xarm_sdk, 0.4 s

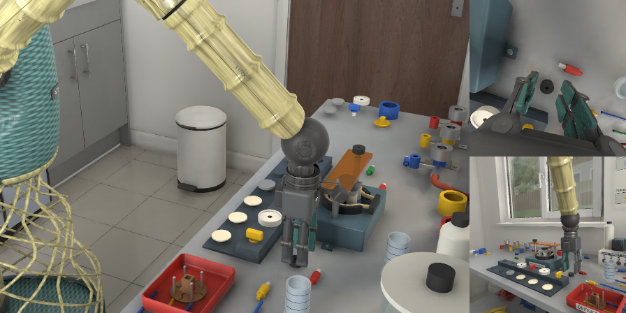R 790 -463 42, 1 0 -100, -33 -94 0, 44. Camera 680 -1482 747, -1 90 -45, 100 2 1
arm.set_servo_cartesian([789.9, -462.6, 42.3, 180.0, -0.4, -19.2])
arm.set_gripper_position(336)

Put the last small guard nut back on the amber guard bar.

arm.set_servo_cartesian([787.5, -460.8, 29.8, 179.7, -0.3, -19.1])
